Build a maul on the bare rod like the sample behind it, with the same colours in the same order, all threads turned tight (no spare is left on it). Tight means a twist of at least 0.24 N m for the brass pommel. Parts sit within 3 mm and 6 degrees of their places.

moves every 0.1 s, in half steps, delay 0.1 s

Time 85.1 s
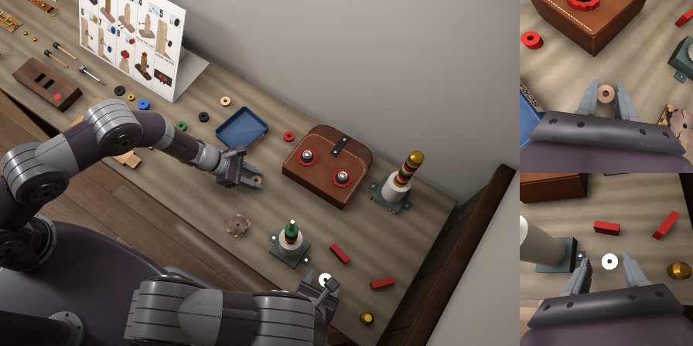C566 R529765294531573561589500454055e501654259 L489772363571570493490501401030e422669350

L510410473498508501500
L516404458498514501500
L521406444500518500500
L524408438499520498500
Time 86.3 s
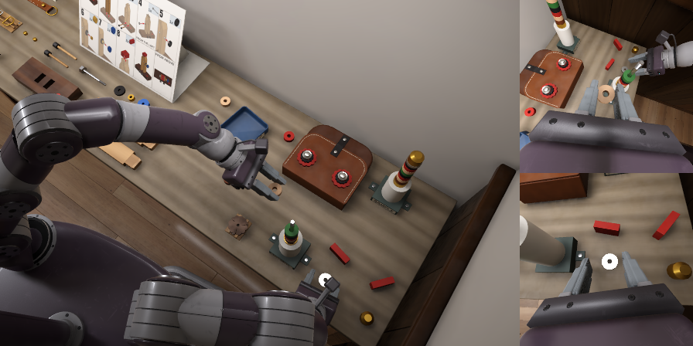C566 R529765294531573561589500454055e501654259 L503715331564571470457500410030e413634328

L532474421500508500500
L527496435
L518506454
L507506477
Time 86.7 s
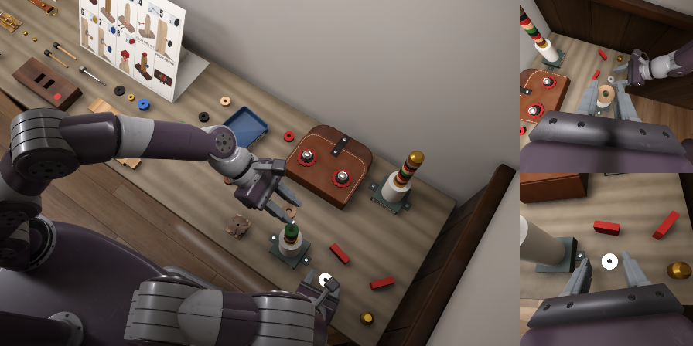C566 R529765293531573561589500454055e501654259 L510709316561571465451500413030e415634321

L499502494499500498500
hold
hold
hold
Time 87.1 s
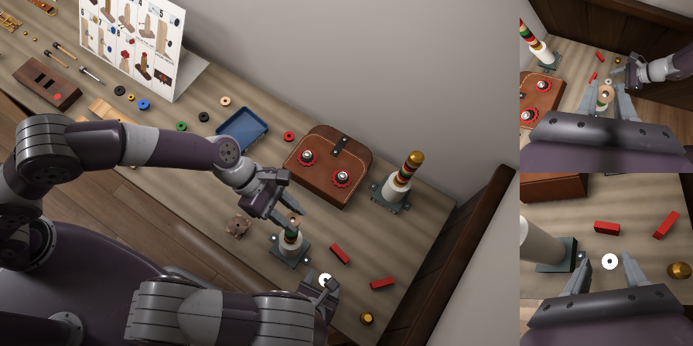C566 R529765294531573561589500454055e501654259 L511710313562570465450500413030e416634320

hold
L498500501
L496504502
L496506500
L497506499
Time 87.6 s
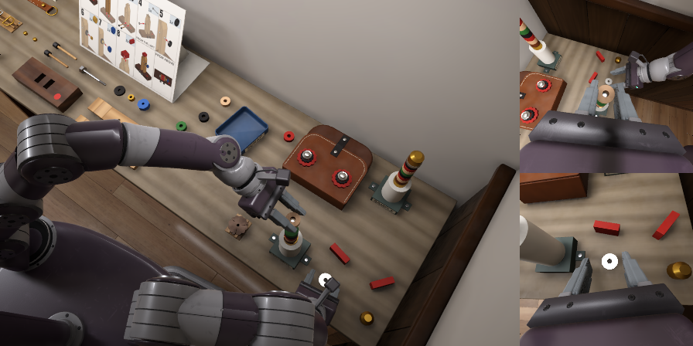C566 R529765293531573561589500454055e501654259 L511711313562570465450500413030e416635320

L497508499
L497510499
hold
hold
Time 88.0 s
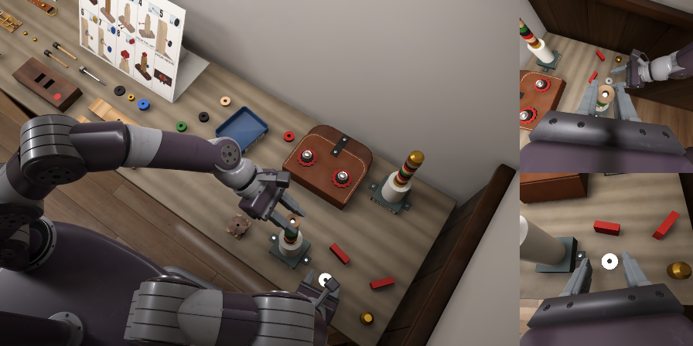C566 R529765293531573561589500454055e501654259 L511713313562570465450500413030e417636320

hold
hold
L496500500
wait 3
L496516500
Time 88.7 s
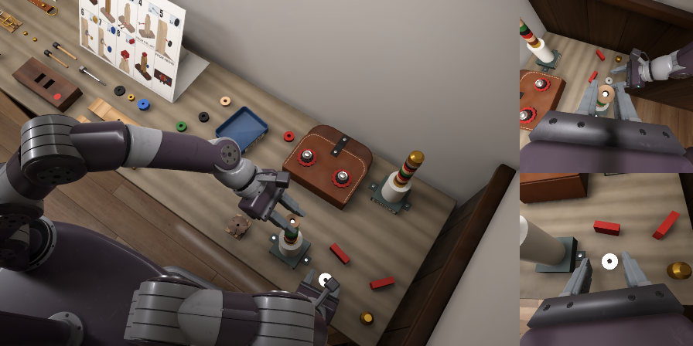C566 R529765293531573561589500454055e501654259 L511713313562570465450500413030e417636320

L496534500
L498548501
L498552501
L497544499
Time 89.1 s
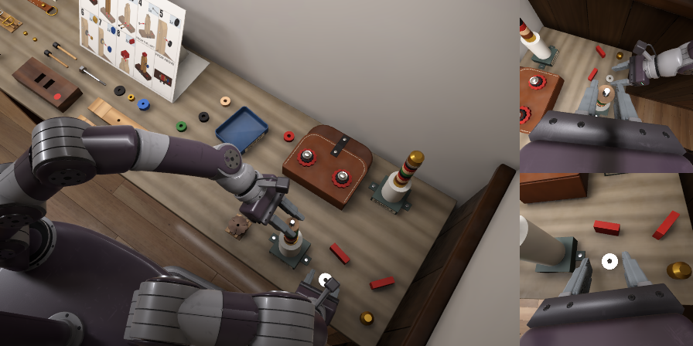C566 R529765293531573561589500454055e501654259 L511721313562570465450500413030e420639321

L496530500500500500522
L496514500
hold
hold
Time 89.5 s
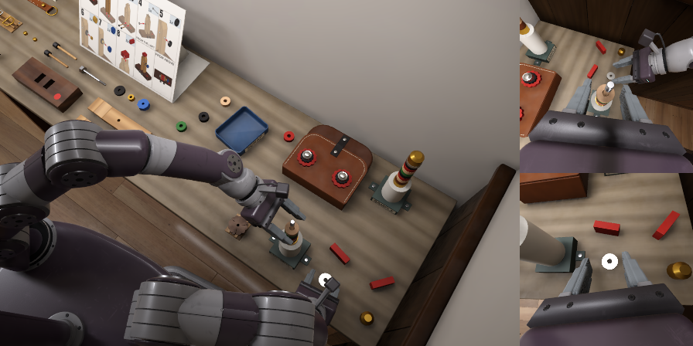C566 R529765294531573561589500454055e501654259 L511727313562570465450500413052e422642322

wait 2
L480490509
L460480523
L444474541500498500500
L443476557500494500500
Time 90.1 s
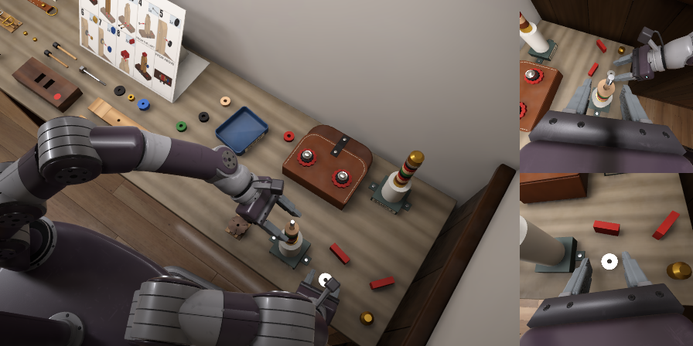C566 R529765293531573561589500454055e501654259 L507725315562570465451500413052e420639323

L466498579500486500500
L495520595500478500500
L510530603500474500500
L513532604499474498500
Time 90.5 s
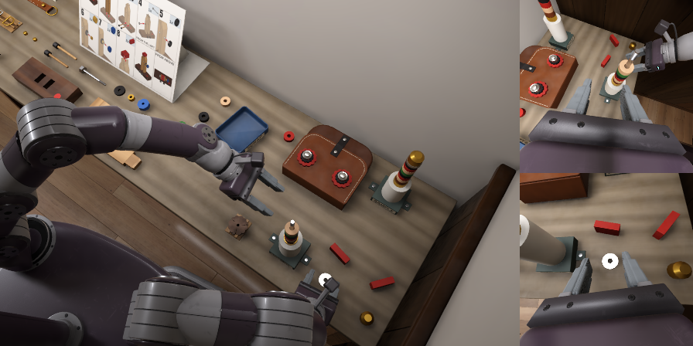C566 R529765293531573561589500454055e501654259 L500725332565570471459500409052e415637329

L513534604499474498500
L510536603501472497500
L509538601501472497500
L510544599502472499500
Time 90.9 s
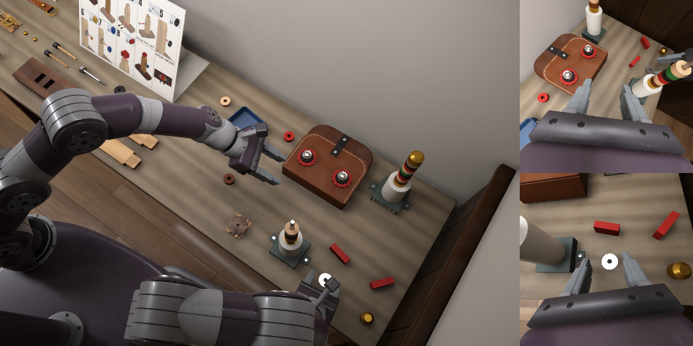C566 R529765294531573561589500454055e501654259 L504732354570569484478499402052e418646339

L511550596502472499500
L510554594501472497500
L509556591501472497500
L507560587501472497500
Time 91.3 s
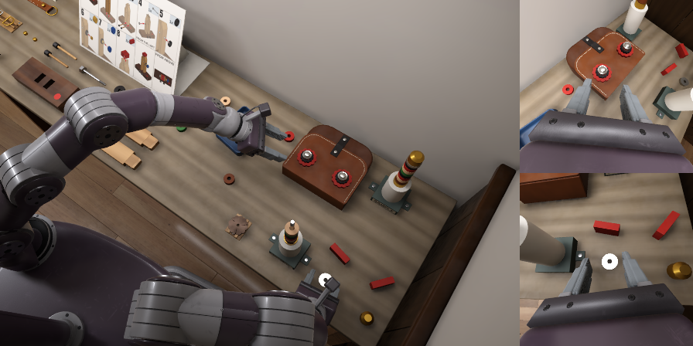C566 R529765294531573561589500454055e501654259 L506744375572569498497499400052e421658347

L506564581501472497500
L506562574502474499500
L504552557502478499500
L503536540501484497500
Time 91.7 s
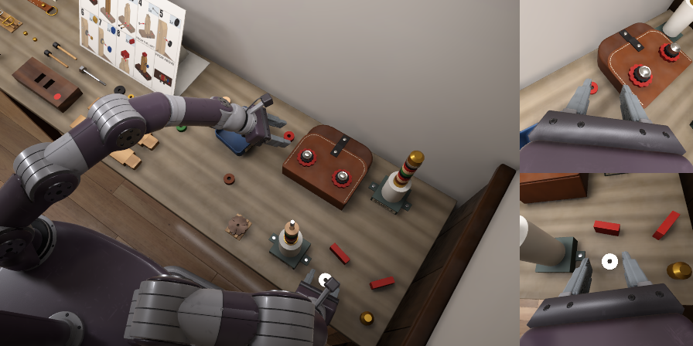C566 R529765294531573561589500454055e501654259 L508758393572569512517499401052e424673354

L500520524501490497500
L501508513
L500502504502498499500
hold
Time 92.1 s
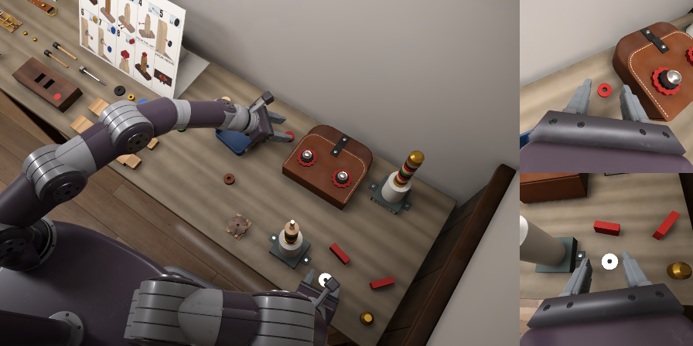C566 R529765294531573561589500454055e501654258 L509764399571568517524499403052e424681356

hold
L510518502
L522538505
L520548504
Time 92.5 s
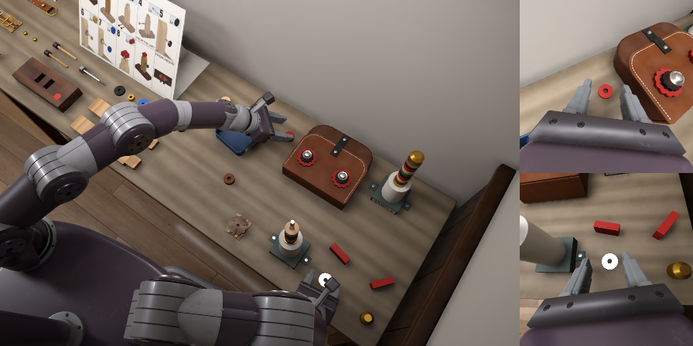C566 R529765293531573561589500454055e501654259 L510765399571568518525500403052e425683356

L511540504
L503522501
L499506498
hold
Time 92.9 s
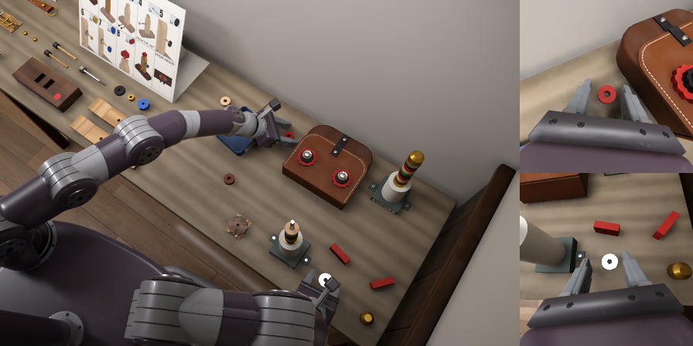C566 R529765294531573561589500454055e501654259 L513774400571568518524500403052e426695356

L497500499500500500460
L497500499500500500460
L496500500502498499461
hold
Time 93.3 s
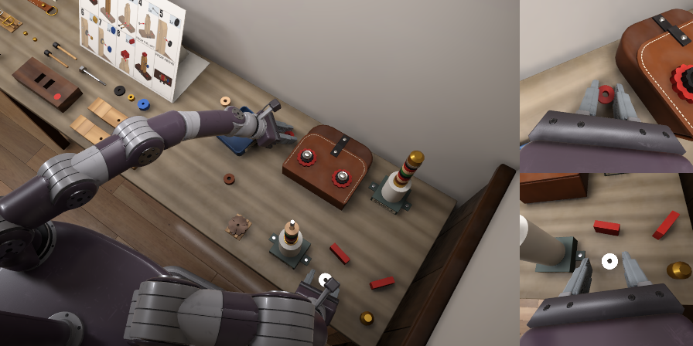C566 R529765293531573561589500454055e501654259 L514774400571568518524500403029e426695356

L497500499500500500500
hold
hold
L497476499
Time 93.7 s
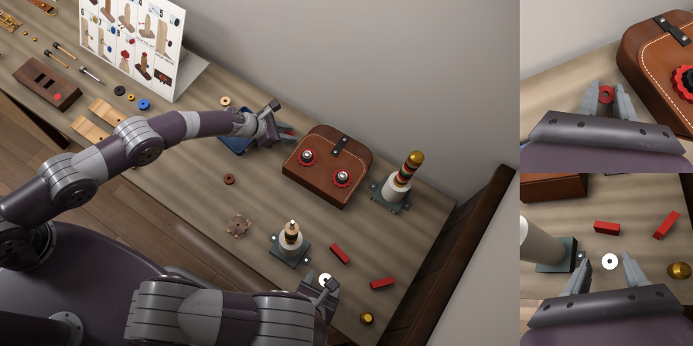C566 R529765294531573561589500454055e501654259 L514774400571568518525500403029e426695355

L497450495500502500500
L497426479500506500500
L495416460500510500500
L493418437500518500500
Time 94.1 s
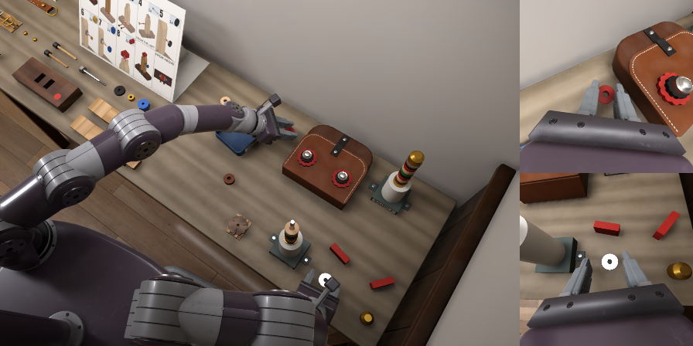C566 R529765294531573561589500454055e501654259 L514765399572567517523500403029e426686355

L493424417499524503500
L496428409499528503500
L495430408498528501500
L493432408498528501500
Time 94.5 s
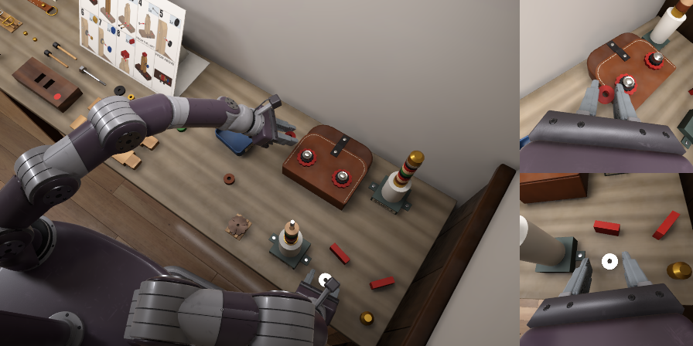C566 R529765294531573561589500454055e501654259 L514748383573568506508501400029e425666349

L495430408498528501500
L495430408498528501500
L495430408500530500500
L494430410500530500500
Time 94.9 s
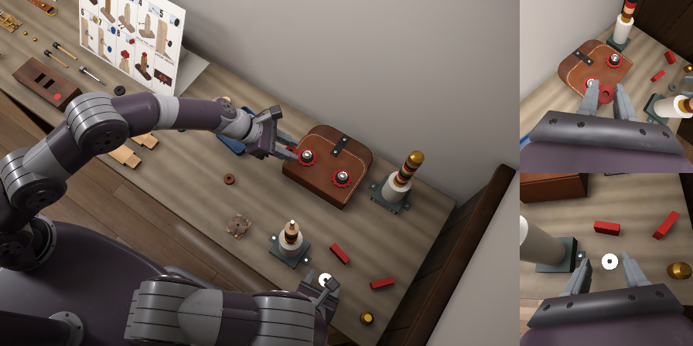C566 R529765294531573561589500454055e501654259 L513734364573568492488500401029e422652342

L493430408498528501500
L493432408498528501500
L493432408500528500500
L492436407500528500500
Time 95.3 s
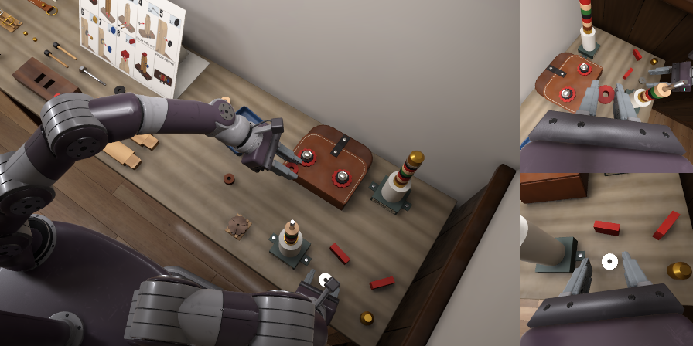C566 R529765294531573561589500454055e501654259 L512719345570568477468500405029e418642334

L492444402498526501500
L492464402498520501500
L495488408
L495504427500504500500
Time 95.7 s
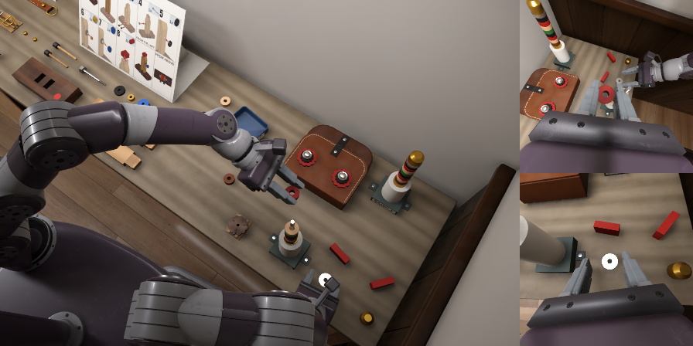C566 R529765294531573561589500454055e501654259 L511708325564568465452500412029e416636325

L494508450
L495508474
hold
hold
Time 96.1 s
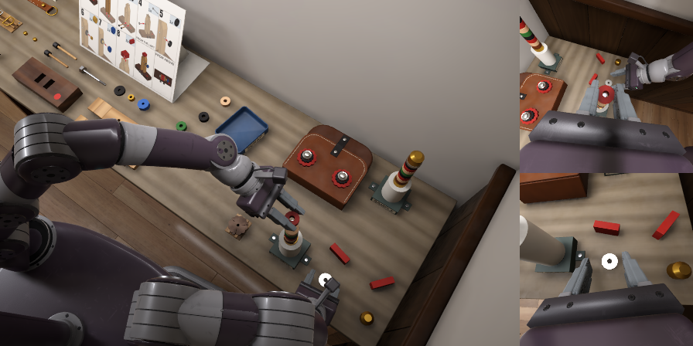C566 R529765293531573561589500454055e501654259 L511710313564568464451500413029e416634320

hold
hold
L499500498
L499504498
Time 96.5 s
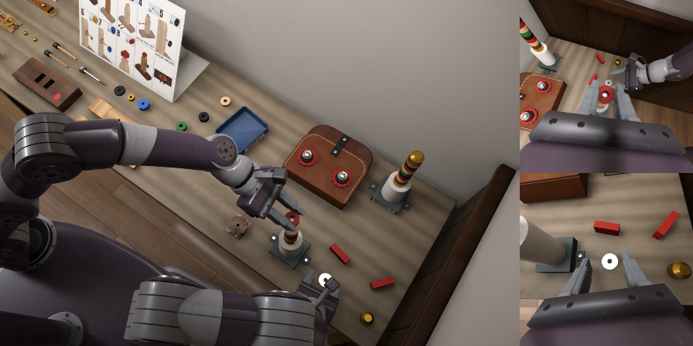C566 R529765293531573561589500454055e501654259 L511710313564568464451500413029e416634320

L497506499
L497508499
L497508499
L497508499
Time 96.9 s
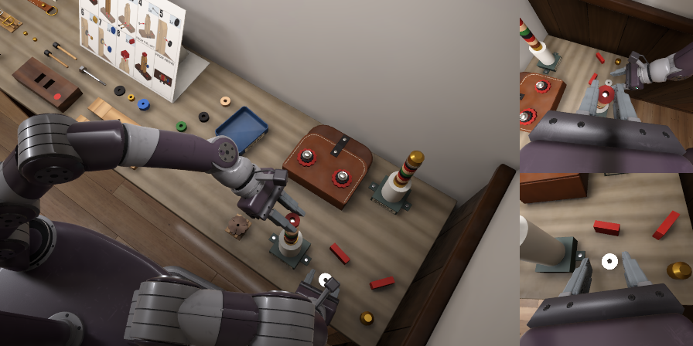C566 R529765293531573561589500454055e501654259 L511712313564568464451500413029e416635320

L497506499
hold
hold
hold
L496522502
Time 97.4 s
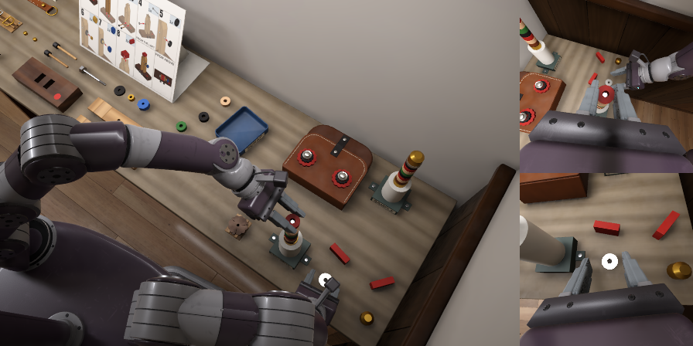C566 R529765293531573561589500454055e501654259 L511713313564568464451500413029e417636320

L496546502
L498550501
L497546499500500500524
L497524499
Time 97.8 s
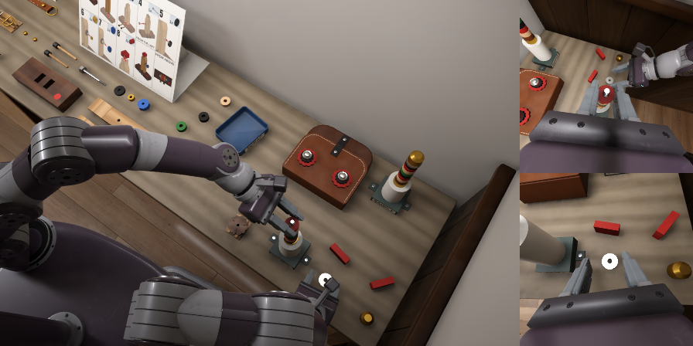C566 R529765293531573561589500454055e501654259 L511721313564568464451500413029e420639321

hold
hold
hold
hold
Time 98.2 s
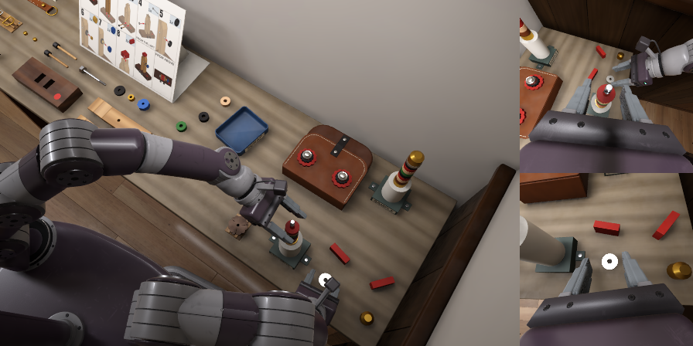C566 R529765294531573561589500454055e501654259 L511724313564568464451500413053e421641322

L476498511
L454500525
L436504543500498500500
L426510558498494501500
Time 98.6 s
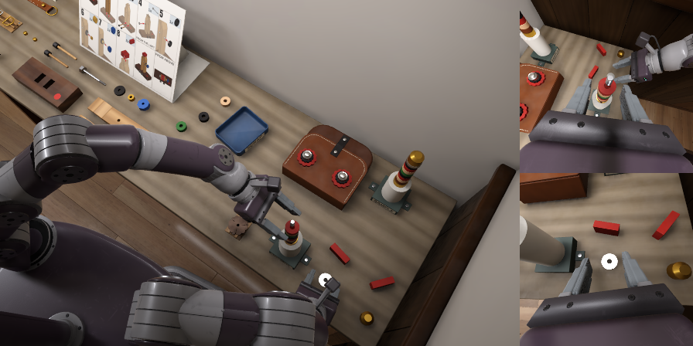C566 R529765293531573561589500454055e501654259 L507724316564568464451500413053e418639323

L430522572498486501500
L442532584501480502500
L447538590501476502500
L448538592501474502500
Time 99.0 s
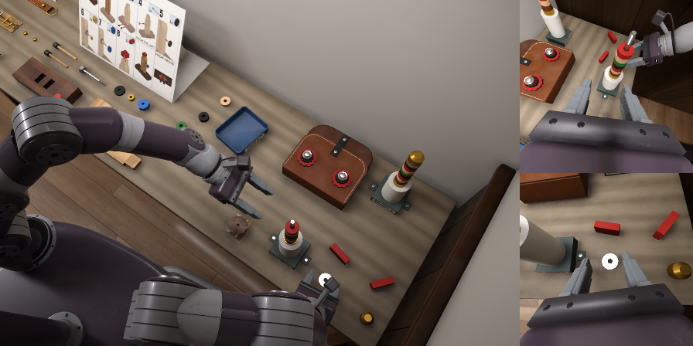C566 R529765294531573561589500454055e501654259 L494727328567567468457500410053e412637330

L446538593501474502500
L445538591501476502500
L445538591501476502500
L447536590501474502500
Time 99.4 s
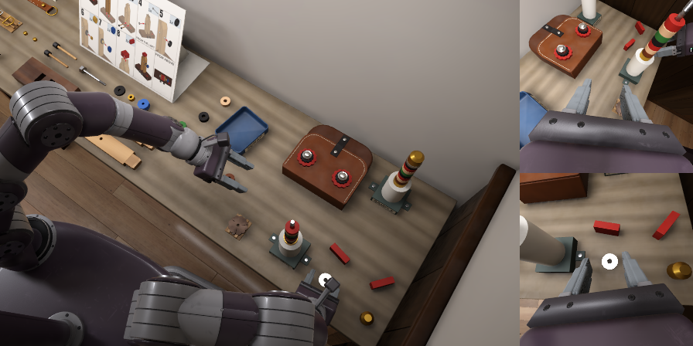C566 R529765294531573561589500454055e501654259 L482737351571568483477499403053e408640339

L445536591501474502500
L446538593503474501500
L446538593501474502500
L446536593501474502500
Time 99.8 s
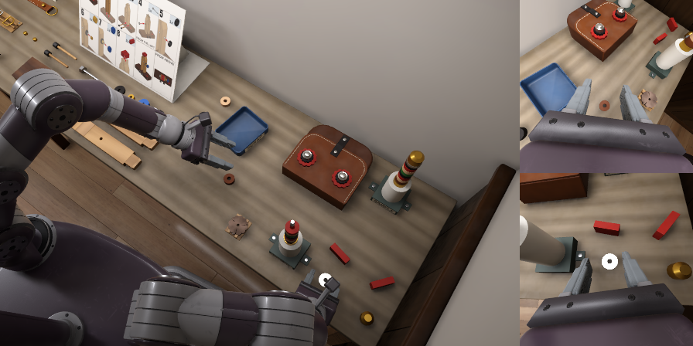C566 R529765294531573561589500454055e501654259 L471745371572569496495500400053e404645349

L445538591501474502500
L445536591501474502500
L443536592501474502500
L443536592503476501500
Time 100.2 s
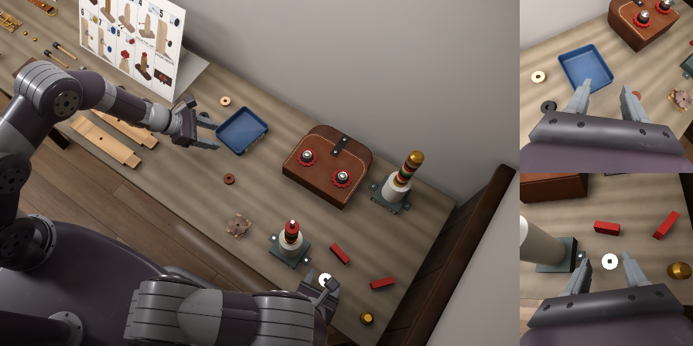C566 R529765294531573561589500454055e501654259 L459753391571570509514499401053e399652359

L444536589503476501500
L447534586500476500500
L457526568500478500500
L470518549501484502500
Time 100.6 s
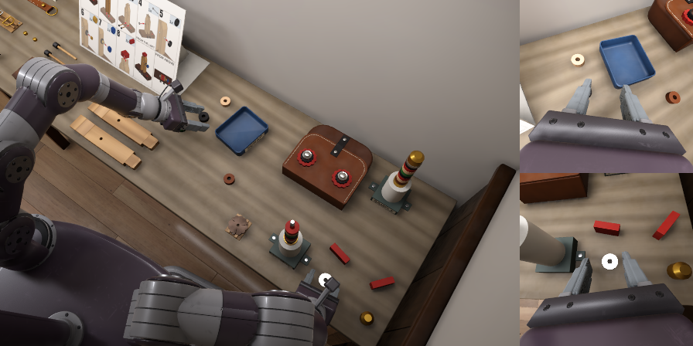C566 R529765294531573561589500454055e501654258 L448761410568570521531499405053e393660368

L480510529
L491504513502496499500
L496500506
hold
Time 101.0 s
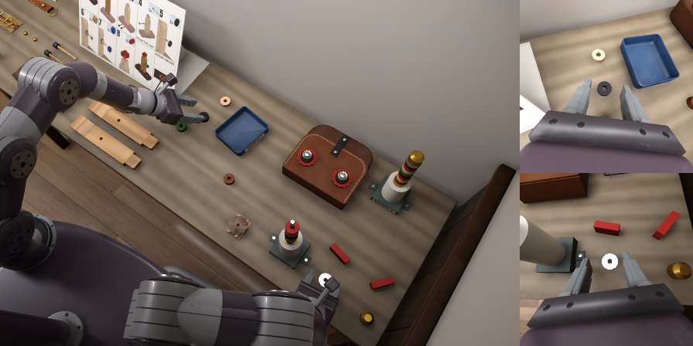C566 R529765294531573561589500454055e501654258 L444764417566570527537500407053e391664371

hold
hold
L512516503
L524534509
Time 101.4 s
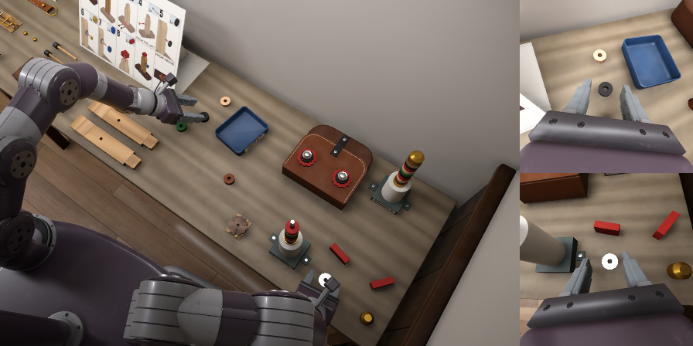C566 R529765294531573561589500454055e501654258 L444765418566570527538500407053e391664371

L521542508
L511538506
L503520501
L497504499
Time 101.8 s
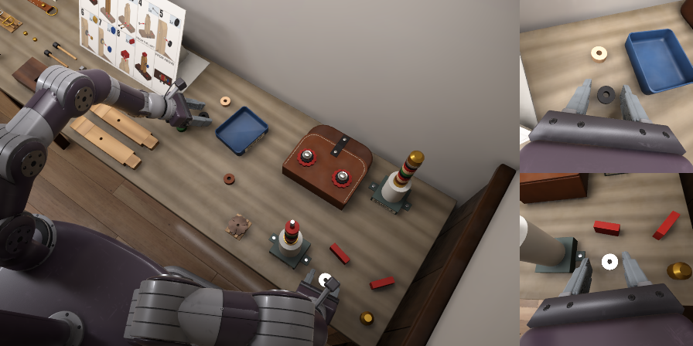C566 R529765294531573561589500454055e501654259 L448773420566570527538500407053e394672373

hold
L497500499500500500460
L499500498500500500460
L499498498500500500460
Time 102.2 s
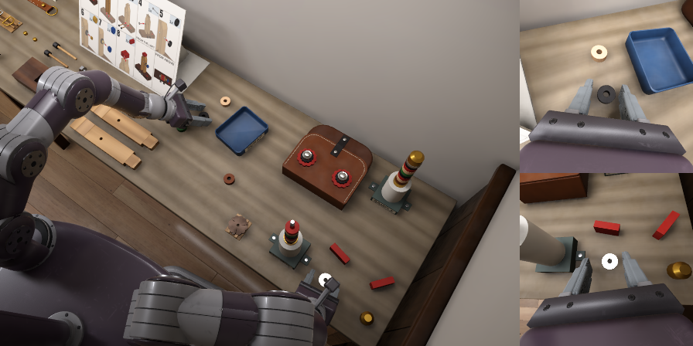C566 R529765293531573561589500454055e501654258 L448773419566570527538500407048e394673373

L497498499500500500490
L497498499500500500490
L497498499500500500490
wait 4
L497474499
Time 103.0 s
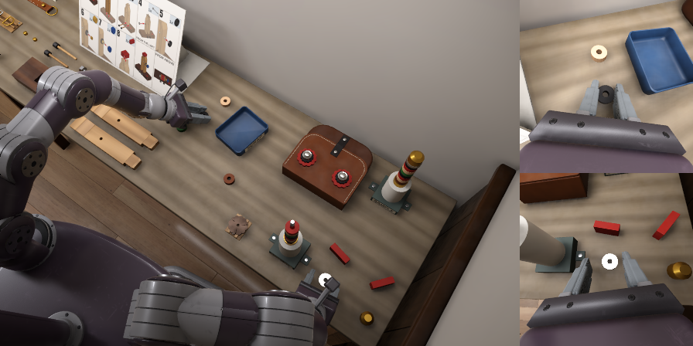C566 R529765294531573561589500454055e501654258 L448773419566570527538500407029e394673373

L500446496
L511426477500506500500
L526420455500512500500
L540426433500518500500
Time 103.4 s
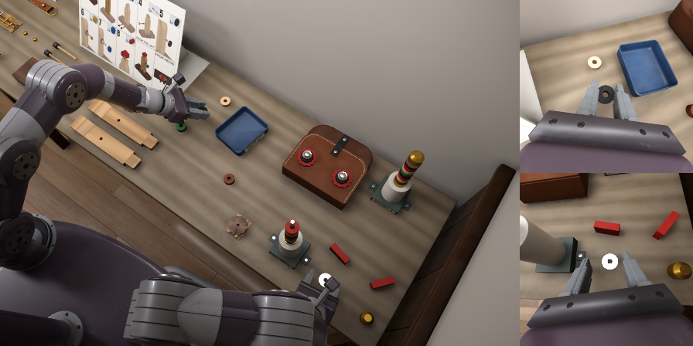C566 R529765294531573561589500454055e501654258 L450762416567570526536501407029e394664370

L550438417498522501500
L553444410497526499500
L553446410499526498500
L552446408499526498500
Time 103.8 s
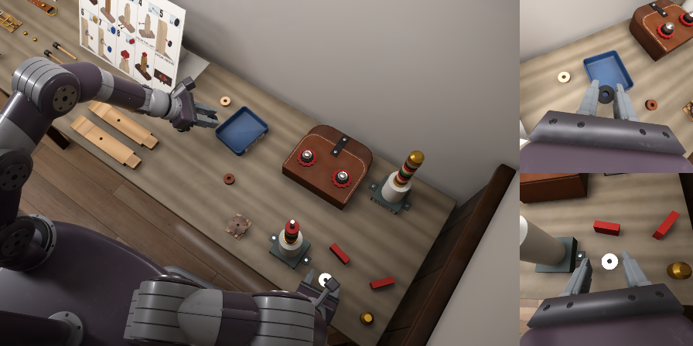C566 R529765294531573561589500454055e501654259 L461749399570570515520500402029e397651360

L552446408500526500500
L552446408498526501500
L550446409497526499500
L550446409499526498500
